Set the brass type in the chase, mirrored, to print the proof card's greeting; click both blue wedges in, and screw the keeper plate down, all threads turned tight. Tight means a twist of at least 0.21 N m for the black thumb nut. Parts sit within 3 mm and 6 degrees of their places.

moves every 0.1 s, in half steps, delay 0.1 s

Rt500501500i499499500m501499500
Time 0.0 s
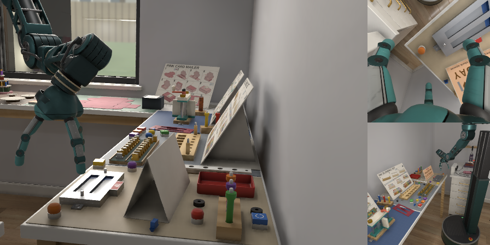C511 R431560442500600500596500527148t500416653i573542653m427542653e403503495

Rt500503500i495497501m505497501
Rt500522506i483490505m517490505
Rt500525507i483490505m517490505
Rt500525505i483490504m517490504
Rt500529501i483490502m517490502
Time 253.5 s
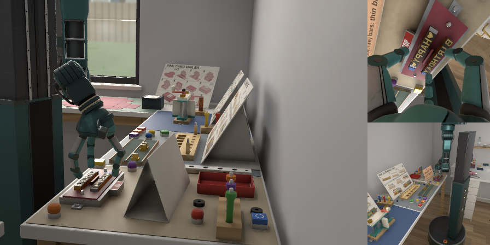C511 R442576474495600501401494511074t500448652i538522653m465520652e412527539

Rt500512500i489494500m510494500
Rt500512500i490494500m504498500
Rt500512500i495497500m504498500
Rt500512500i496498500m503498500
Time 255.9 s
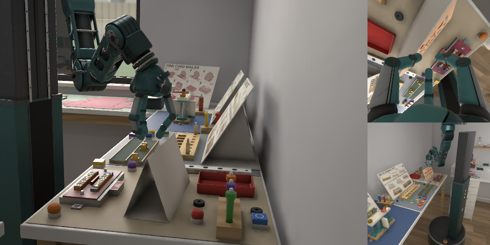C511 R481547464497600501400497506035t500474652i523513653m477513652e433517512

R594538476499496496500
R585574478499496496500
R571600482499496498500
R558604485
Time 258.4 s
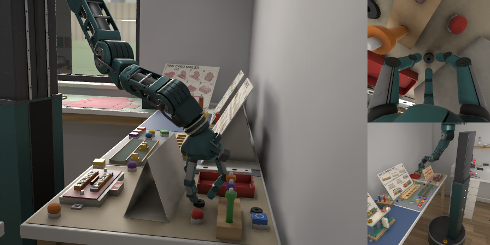C511 R510583456500600500400500501035t500474652i523513653m477513652e449506502

R500518500498498499500
R500520500
R499518502
hold
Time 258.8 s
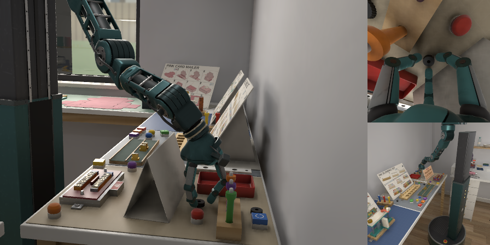C511 R510587456500600500400500501035t500474652i523513653m477513652e450504501

R500504500
hold
hold
R500500500t500503500i497499500m502499500
Rt500505500i496497500m503498500
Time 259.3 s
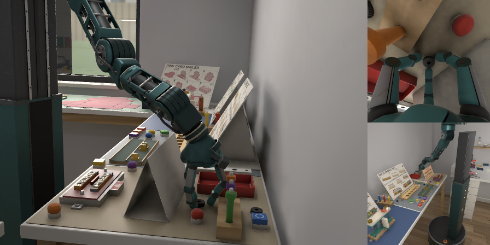C511 R510587456500600500400500501035t500475653i522513653m478513652e450504501

Rt500505500
Rt500505500i495497500m504498500
Rt500505500i495497500m504498500
Rt500503500i495497500
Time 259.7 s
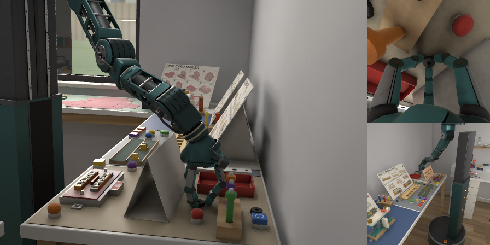C511 R510587456500600499400500501025t500480653i518510653m481511653e450504501

Rt500504498i495497497m504498498
Rt500510495i488493493m512493494
Rt500515492i481489488m519489489
Rt500516492i480489488m520488488
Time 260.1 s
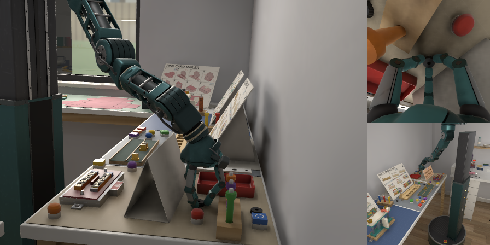C511 R510587456500600500400500501022t500482652i516509652m482511652e450504501

Rm519489489
hold
hold
R500482500
R498460499500502500500
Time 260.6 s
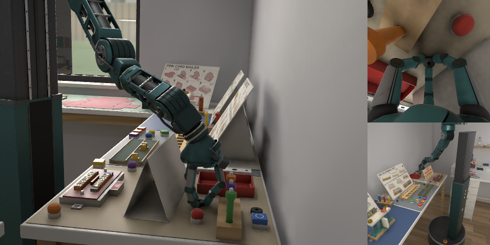C511 R510587456500600500400500501021t500482652i516509652m482510651e450505502

R484434498502506501500
R466416497502512501500
R449396496499518502500
R443388497499520502500
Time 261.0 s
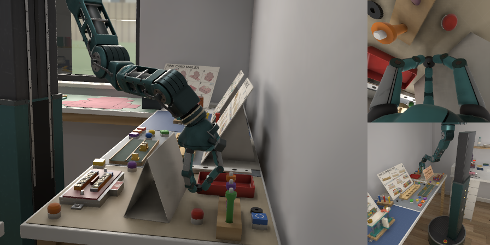C511 R505572456501600500400501506021t500482652i516509652m482510651e443512507

R441396494502520501500
R441414494502520501500
R448440494501518502500
R452458495501518502500
